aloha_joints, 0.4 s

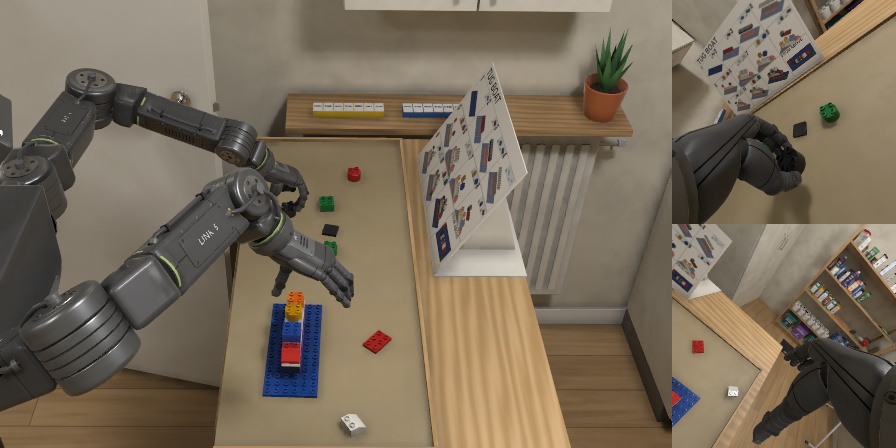R joints 131 19 -110 95 92 -71 75, 537 -9 331, 0 0 -100, 100 0 0, 81, tips 13 -10 103, 18 89 104, 3 90 105, -11 90 102, -24 88 86. L joints 96 91 -111 103 60 -46 45, 475 503 80, 1 0 -100, -95 -32 -1, 25, tips 13 -20 104, 20 -58 105, 5 -57 105, -8 -34 50, -17 -33 45. Torso joints 726. Base. Camera 563 -879 1172, 1 77 -64, 100 0 1
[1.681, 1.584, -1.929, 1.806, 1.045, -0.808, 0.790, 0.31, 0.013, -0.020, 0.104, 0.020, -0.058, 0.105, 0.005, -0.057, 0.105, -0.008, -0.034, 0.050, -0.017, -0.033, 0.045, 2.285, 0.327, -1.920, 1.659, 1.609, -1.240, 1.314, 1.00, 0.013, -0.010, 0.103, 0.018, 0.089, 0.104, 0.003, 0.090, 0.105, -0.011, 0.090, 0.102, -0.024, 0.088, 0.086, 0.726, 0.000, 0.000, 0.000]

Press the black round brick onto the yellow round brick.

[1.733, 1.469, -1.913, 2.053, 0.966, -0.977, 0.990, 0.13, 0.014, -0.034, 0.100, 0.019, -0.052, 0.104, 0.004, -0.049, 0.102, -0.008, -0.035, 0.048, -0.017, -0.034, 0.044, 2.286, 0.327, -1.920, 1.659, 1.610, -1.240, 1.314, 1.00, 0.013, -0.010, 0.103, 0.018, 0.089, 0.104, 0.003, 0.090, 0.105, -0.011, 0.090, 0.102, -0.024, 0.088, 0.086, 0.726, 0.000, 0.000, 0.000]
